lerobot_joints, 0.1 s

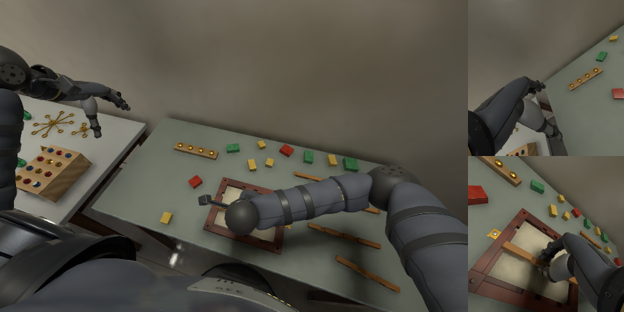R joints 68 5 -110 116 -147 98 -58, 338 50 38, -9 0 -100, 99 -8 -9, 8, tips 15 33 124, 25 56 126, 6 57 125, -10 41 57, -21 39 56. L joints -4 59 41 123 68 -98 10, 399 462 289, 0 0 -100, -100 0 0, 96, tips 15 12 123, 21 -106 124, 4 -106 125, -13 -107 122, -28 -104 102. Torso joints 780. Base. Camera 121 22 633, 58 17 -80, 28 -96 0
{"right_j1.pos": 67.9, "right_j2.pos": 5.4, "right_j3.pos": -110.3, "right_j4.pos": 115.9, "right_j5.pos": -146.5, "right_j6.pos": 98.3, "right_j7.pos": -58.3, "right_grip.pos": 9, "right_thumb_x.pos": 14.8, "right_thumb_y.pos": 32.8, "right_thumb_z.pos": 124.4, "right_index_x.pos": 24.7, "right_index_y.pos": 55.5, "right_index_z.pos": 125.5, "right_middle_x.pos": 6.0, "right_middle_y.pos": 57.1, "right_middle_z.pos": 125.2, "right_ring_x.pos": -10.2, "right_ring_y.pos": 41.3, "right_ring_z.pos": 57.2, "right_little_x.pos": -20.8, "right_little_y.pos": 38.5, "right_little_z.pos": 55.5, "left_j1.pos": -4.3, "left_j2.pos": 58.8, "left_j3.pos": 40.8, "left_j4.pos": 122.8, "left_j5.pos": 68.2, "left_j6.pos": -98.3, "left_j7.pos": 10.5, "left_grip.pos": 100, "left_thumb_x.pos": 15.0, "left_thumb_y.pos": 12.0, "left_thumb_z.pos": 123.1, "left_index_x.pos": 21.1, "left_index_y.pos": -105.6, "left_index_z.pos": 124.2, "left_middle_x.pos": 4.0, "left_middle_y.pos": -106.2, "left_middle_z.pos": 125.3, "left_ring_x.pos": -12.6, "left_ring_y.pos": -106.9, "left_ring_z.pos": 121.5, "left_little_x.pos": -28.2, "left_little_y.pos": -104.4, "left_little_z.pos": 102.2, "t1.pos": 780.0, "forward.pos": 0.0, "left.pos": 0.0, "turn_left.pos": 0.0}

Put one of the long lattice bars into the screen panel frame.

{"right_j1.pos": 68.1, "right_j2.pos": 5.6, "right_j3.pos": -110.3, "right_j4.pos": 115.6, "right_j5.pos": -146.6, "right_j6.pos": 97.9, "right_j7.pos": -58.6, "right_grip.pos": 0, "right_thumb_x.pos": 17.2, "right_thumb_y.pos": 55.2, "right_thumb_z.pos": 116.3, "right_index_x.pos": 21.6, "right_index_y.pos": 43.6, "right_index_z.pos": 120.8, "right_middle_x.pos": 5.4, "right_middle_y.pos": 47.2, "right_middle_z.pos": 120.4, "right_ring_x.pos": -10.5, "right_ring_y.pos": 41.5, "right_ring_z.pos": 56.6, "right_little_x.pos": -20.4, "right_little_y.pos": 39.3, "right_little_z.pos": 55.1, "left_j1.pos": -4.2, "left_j2.pos": 59.0, "left_j3.pos": 40.7, "left_j4.pos": 122.8, "left_j5.pos": 68.2, "left_j6.pos": -98.3, "left_j7.pos": 10.6, "left_grip.pos": 100, "left_thumb_x.pos": 15.0, "left_thumb_y.pos": 12.0, "left_thumb_z.pos": 123.1, "left_index_x.pos": 21.1, "left_index_y.pos": -105.6, "left_index_z.pos": 124.2, "left_middle_x.pos": 4.0, "left_middle_y.pos": -106.2, "left_middle_z.pos": 125.3, "left_ring_x.pos": -12.6, "left_ring_y.pos": -106.9, "left_ring_z.pos": 121.5, "left_little_x.pos": -28.2, "left_little_y.pos": -104.4, "left_little_z.pos": 102.2, "t1.pos": 779.9, "forward.pos": 0.0, "left.pos": 0.0, "turn_left.pos": 0.0}
